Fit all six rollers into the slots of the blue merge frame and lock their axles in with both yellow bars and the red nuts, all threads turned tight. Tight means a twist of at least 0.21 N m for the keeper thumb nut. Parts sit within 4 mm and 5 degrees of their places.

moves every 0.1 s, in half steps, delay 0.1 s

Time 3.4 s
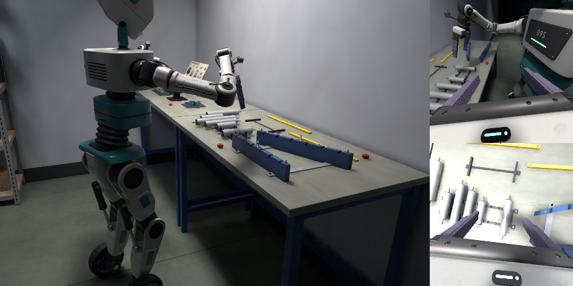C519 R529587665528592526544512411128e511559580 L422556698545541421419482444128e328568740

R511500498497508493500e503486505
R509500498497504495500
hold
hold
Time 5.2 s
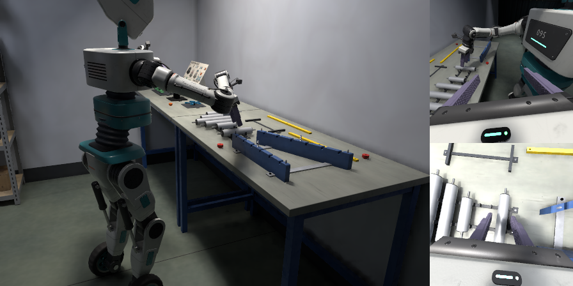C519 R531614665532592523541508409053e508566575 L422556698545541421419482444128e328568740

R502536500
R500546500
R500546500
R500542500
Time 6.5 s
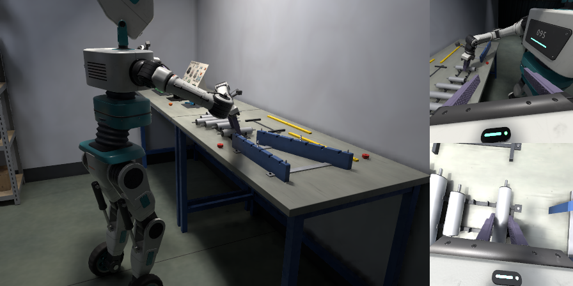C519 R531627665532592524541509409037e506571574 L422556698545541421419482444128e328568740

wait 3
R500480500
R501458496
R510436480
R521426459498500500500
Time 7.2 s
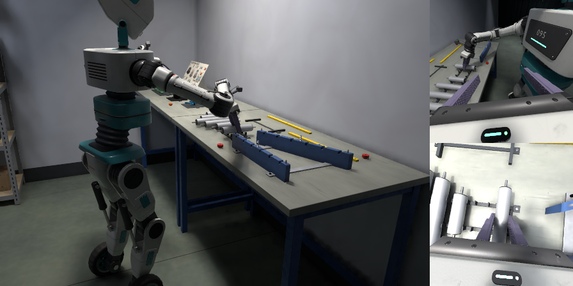C519 R532620663532592523541509409037e507568572 L422556698545540421419482444128e328568740

R531428437
R539440420496500497500
R543452411
R546462407496500499500
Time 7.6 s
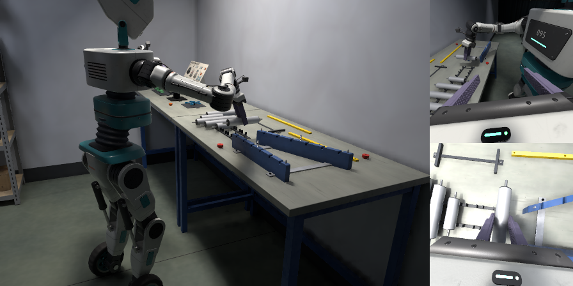C519 R539608649533592522541507409037e507561563 L422556698545540421419482444128e328568740

R547474403496500499500
R549486400496500497500
R549494400496500497500
R547500400496500499500
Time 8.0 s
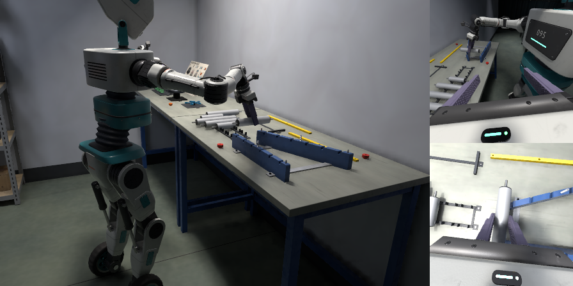C519 R549603628534592520542505409037e501551546 L422556698545540421419482444128e328568740

R549506400496502499500
R549510402496502497500
R546514405496500497500
R541516412496500499500
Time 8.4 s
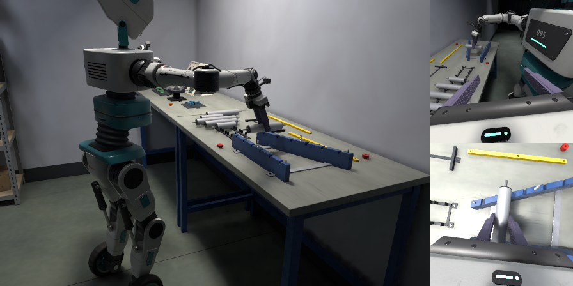C519 R560605606535592518541502409037e493540534 L422556698545540421419482444128e328568740

R532512433496500499500
R521508455
R509502477
hold
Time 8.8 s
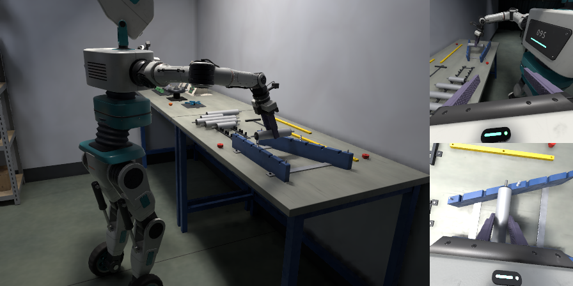C519 R567608593535592516542500409037e490534531 L422556698545541421419482444128e328568740

R500496500
hold
hold
R500512500
R500528500500502498500
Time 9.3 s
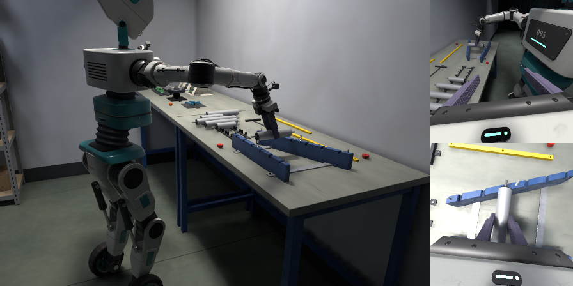C519 R567608593535592516542500409037e489534530 L422556698545541421419482444128e328568740

R500534500
R498530500
R498526500
R500524500
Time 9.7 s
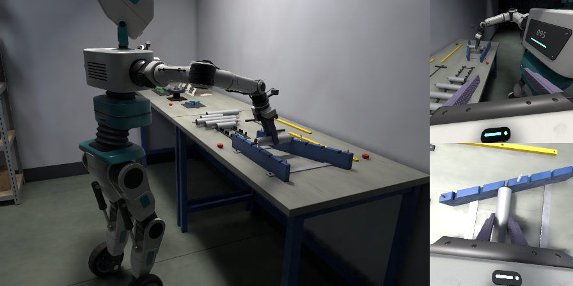C519 R567616593536592516541500409037e490535531 L422556698545541421419482444128e328568740

R500514500
hold
hold
hold
hold
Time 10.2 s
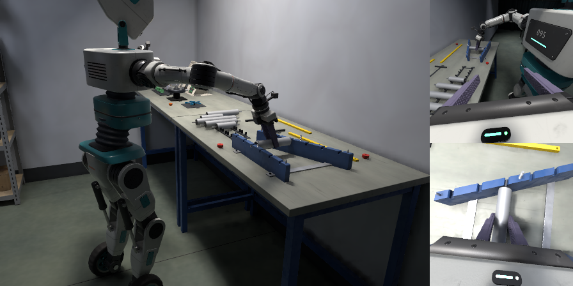C519 R567618593536592516541500409037e491536532 L422556698545541421419482444128e328568740

R500500500502500500515
hold
hold
hold
hold
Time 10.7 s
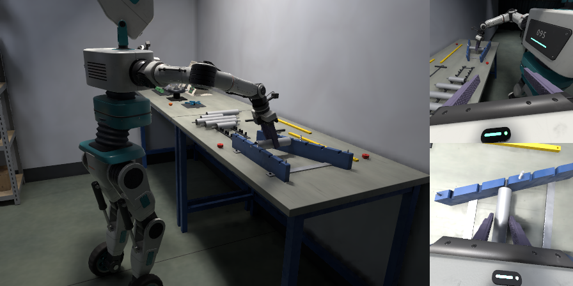C519 R567618593536592517541501409052e491536531 L422556698545541421419482444128e328568740

hold
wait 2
R500480500
R500458502
R494444511
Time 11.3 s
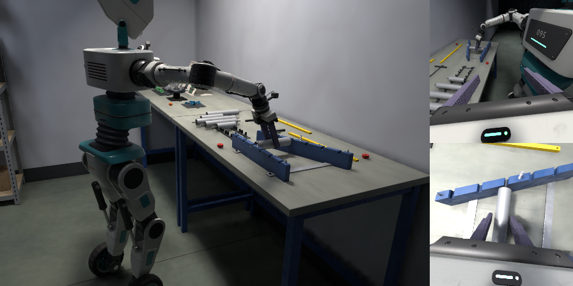C519 R567617593536592517541501409052e490535531 L422556698545541421419482444128e328568740

R486442528
R475462554502500502500
R463488578504500503500
R457502591504500503500
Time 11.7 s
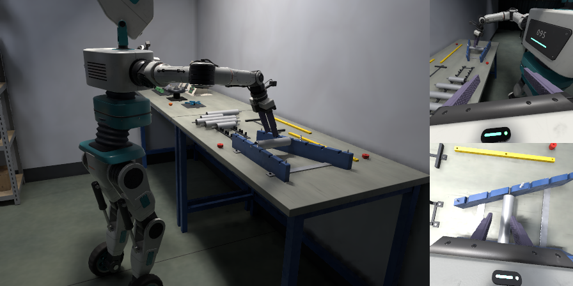C519 R564606599535592517541501409052e491535531 L422556698545541421419482444128e328568740

R453506597504500501500
R453508599504500501500
R453510599505500503500e536548552
R453508600505500503500e535544558
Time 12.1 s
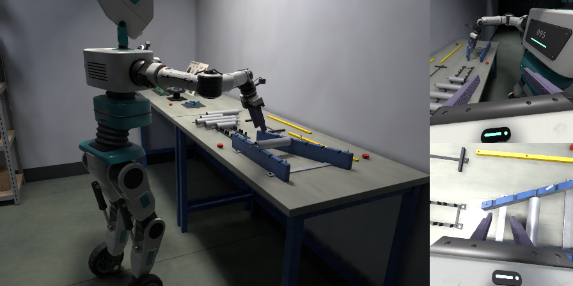C519 R553607620534592520541504409052e497546539 L422556698545541421419482444128e328568740

R453508600506500501500
R451510598
R453508597504500503500
R453508599505498503500
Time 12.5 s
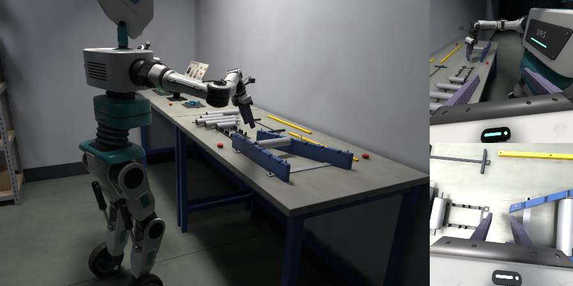C519 R542609644533592523540508409052e506559558 L422556698545541421419482444128e328568740

R453508599506500501500
R453508599506500501500
R453506599505500503500
R453508599504500503500
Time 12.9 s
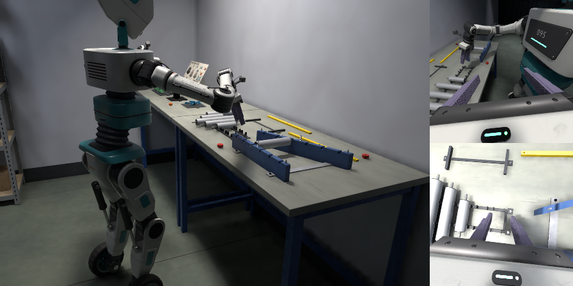C519 R531611666531591526540513409052e509567578 L422556698545541421419482444128e328568740

R453508599504500501500
R454508595506500501500
R457506587506500501500
R466506564
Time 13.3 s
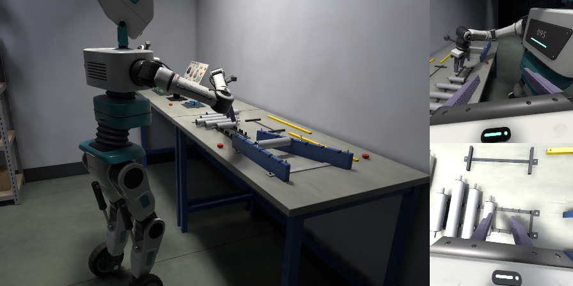C519 R521612687530591529540516410052e507571597 L422556698545541421419482444128e328568740

R479502543
R492502521502500500500
hold
R500500500
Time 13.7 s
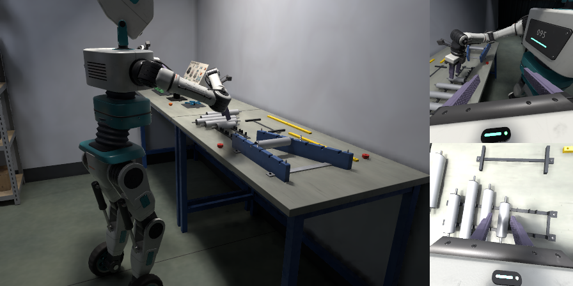C519 R517613695529591530540517410052e505571603 L422556698545541421419482444128e328568740

hold
hold
R500518500502496500500
R500538498502494500500
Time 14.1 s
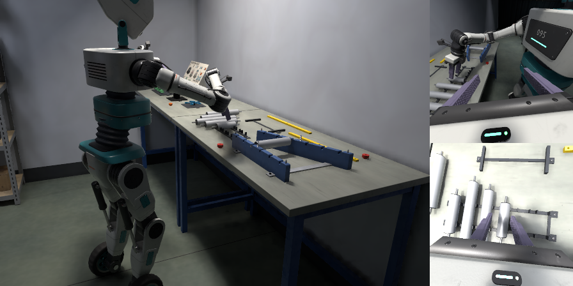C519 R517614695529591531541518410052e505572602 L422556698545540421419482444128e328568740

R500548498
R500548500
R500544500
R500536500
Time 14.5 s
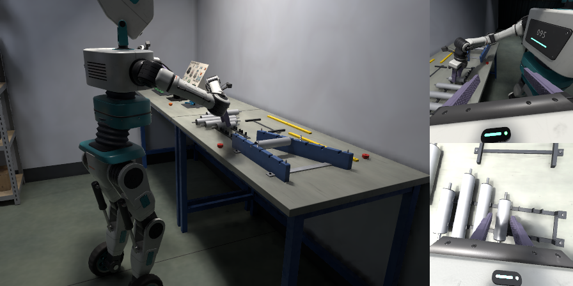C519 R517624695528591531542518411052e504575600 L422556698545541421419482444128e328568740

R500518500
R500506500
hold
R500500500500500500475
hold
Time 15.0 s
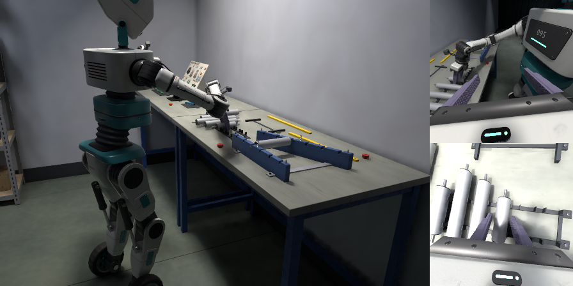C519 R517627695528591532542518411052e503577600 L422556698545541421419482444128e328568740

hold
hold
hold
hold
R500482500e508486502
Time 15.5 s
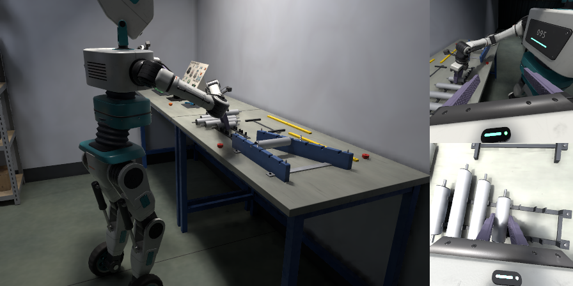C519 R517627695528591531542518411037e503577600 L422556698545541421419482444128e328568740

R500462498
R508446483
R514446462498500500500
R526456436495500497500
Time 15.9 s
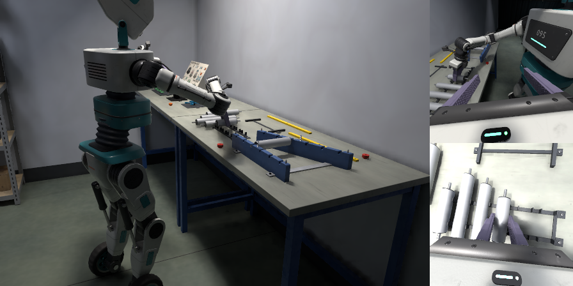C519 R518619692528591531542518411037e506572597 L422556698545540421419482444128e328568740

R534470415495500497500
R536478403494500499500
R537480401492500498500
R537478401493500496500
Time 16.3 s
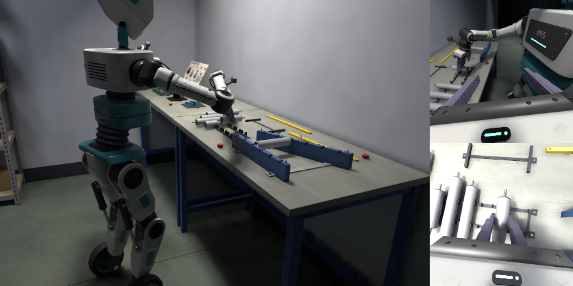C519 R525613674530591528542513410037e509567580 L422556698545540421419482444128e328568740

R537480401493502496500
R539480402493502496500
R539478402492500498500
R537478401492500498500
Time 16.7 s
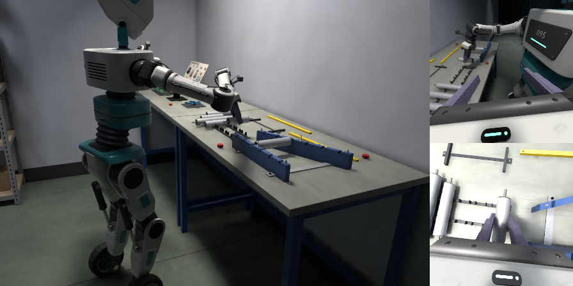C519 R533609655533592524542508410037e508562565 L422556698545540421419482444128e328568740

R537478401495502497500
R536478405495502497500
R535480411495500497500
R527492428494500499500
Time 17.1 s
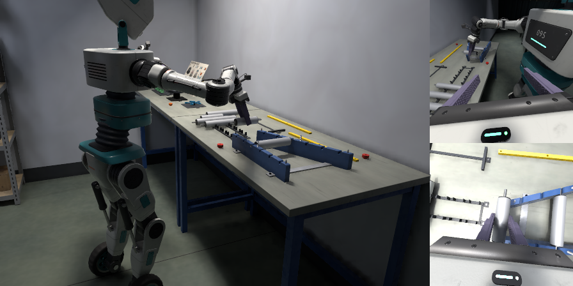C519 R542604631534592519542503409037e500549544 L422556698545540421419482444128e328568740

R521506449
R512520474496502497500
R502528490
R498520500
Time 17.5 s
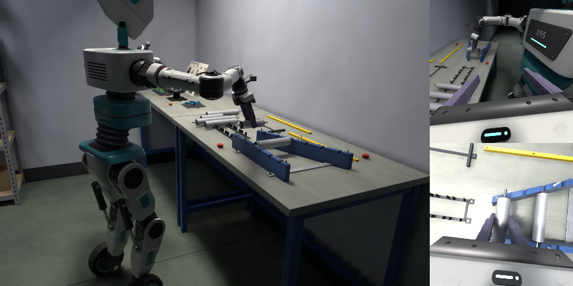C519 R546606622536592516541500409037e498546539 L422556698545541421419482444128e328568740

hold
hold
hold
hold
R502512500
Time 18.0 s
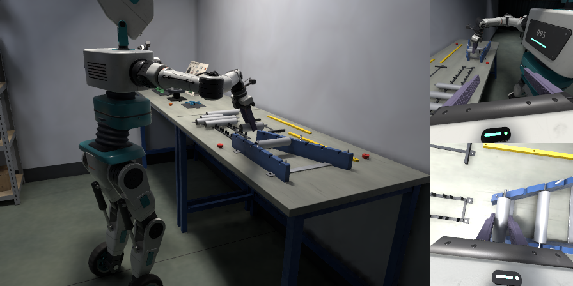C519 R545608622536592516541500409037e498546539 L422556698545541421419482444128e328568740

R502528500502498500500
R500534500
R498530498
R498528500
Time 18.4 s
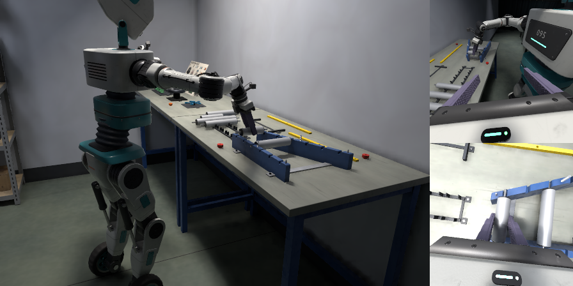C519 R546614622535592517542501409037e497546539 L422556698545541421419482444128e328568740

R498524500
R500514500
hold
hold
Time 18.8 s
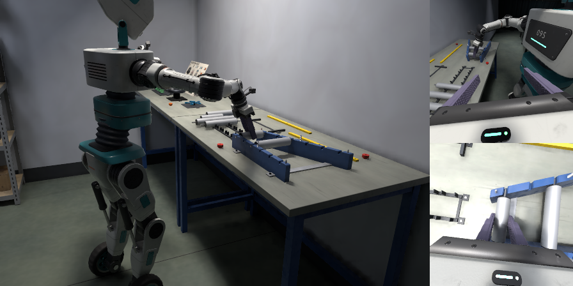C519 R546618622535592517542501409037e497547540 L422556698545541421419482444128e328568740

hold
R498500500500500500515
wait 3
R500500500
hold
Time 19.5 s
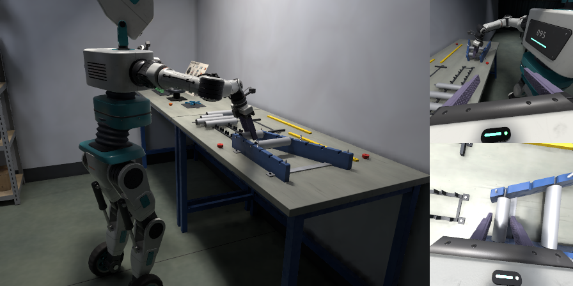C519 R546618622535592517542501409052e497547539 L422556698545541421419482444128e328568740

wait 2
R500482500
R500462502
R496446509
R491442523
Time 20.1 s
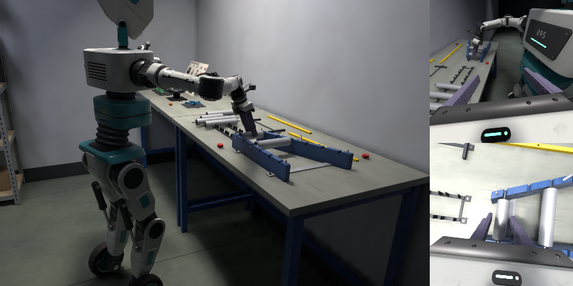C519 R545611622536592517542501409052e498546540 L422556698545541421419482444128e328568740

R482460547502500502500
R473484572504500503500e531536556
R468500587504502503500e535542568
R464506595506502501500
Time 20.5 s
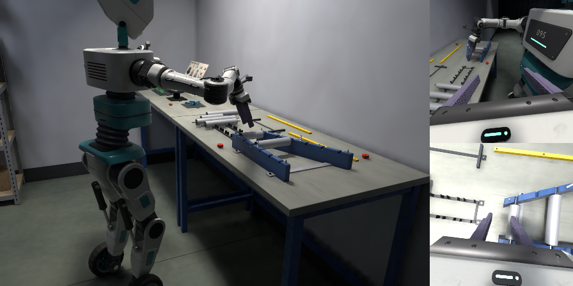C519 R540606637534592519542503409052e504553551 L422556698545541421419482444128e328568740

R461510598506500501500
R462510596505500503500
R462508596
R462508596506500501500
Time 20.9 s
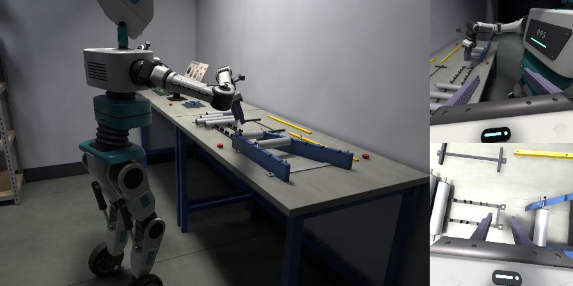C519 R531608658532592522541507409052e509563570 L422556698545541421419482444128e328568740

R461508598506500501500
R462510596506500501500
R462508596506500501500
R462508596505500503500
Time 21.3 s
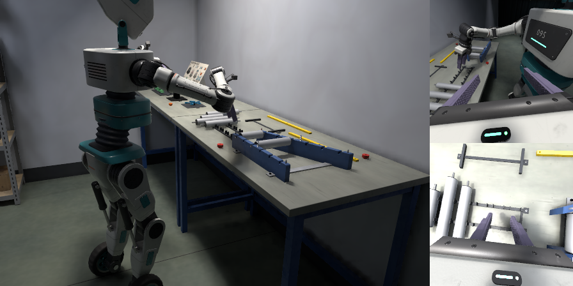C519 R524610677531592525541511409052e509567585 L422556698545541421419482444128e328568740

R461508598505500503500
R462510596506500501500
R464508593508500502500
R466506583
